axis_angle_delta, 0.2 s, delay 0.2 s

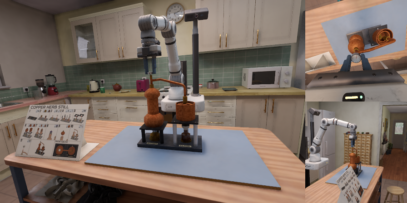R 611 -46 391, 0 0 -100, 16 99 0, 30. Base. Camera 1360 196 402, -93 -30 -20, -29 95 -7

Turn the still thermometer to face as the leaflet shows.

position: 0.0 0.0 0.0; rotation: 0.00 0.00 1.00 39.1; gripper: 2.9
